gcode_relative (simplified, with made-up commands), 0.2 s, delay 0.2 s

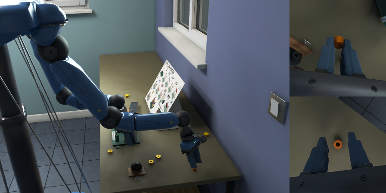R 585 -461 48, 15 -31 -94, -90 -44 0, 36. L 388 -184 68, 16 -31 -94, 90 44 1, 16. Base. Camera -76 -1279 868, 41 81 -42, 89 -46 -3

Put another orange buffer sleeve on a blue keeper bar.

T2 G91 G1 X3.5 Y30.0 Z29.3 A0.0 B0.0 C0.0 S10.3
